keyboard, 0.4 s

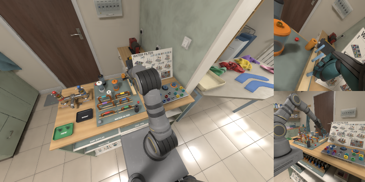R -55 602 601, 0 100 0, -7 0 100, 2, tips 13 30 104, 18 42 104, 3 48 105. Base. Head -19 51. Camera 1543, 0 78 63, 100 0 0

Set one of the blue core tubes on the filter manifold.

> d44 r40 s9 x2
